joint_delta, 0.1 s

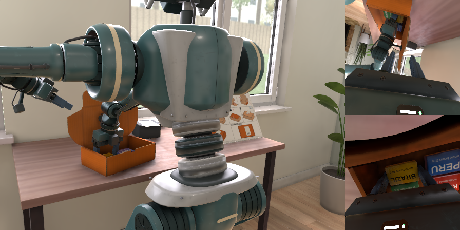R joints 80 -5 -111 86 -112 67 -98, 392 108 21, 20 6 -98, 30 -95 0, 75. L joints 88 89 -95 118 135 -49 115, 395 248 237, 25 -78 -57, 95 30 0, 40. Torso joints 357. Base. Camera -586 423 410, 83 -52 -20, -53 -85 4

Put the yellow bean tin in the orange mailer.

R497498498496498498499515 B500500500
